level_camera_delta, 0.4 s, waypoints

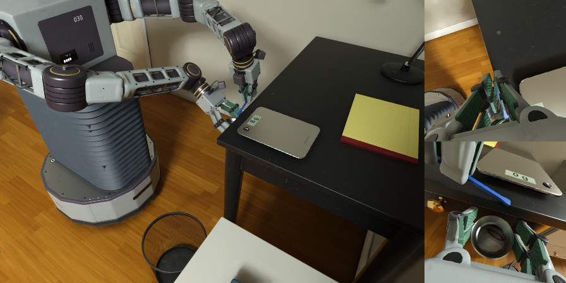R 80 630 788, 70 56 -45, -55 1 -84, 77. L 132 539 838, 23 94 25, 82 -5 -57, 7. Camera 1335, 0 67 74, 100 -1 0

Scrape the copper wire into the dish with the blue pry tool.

R437523518503515503491 L562465500481505486501
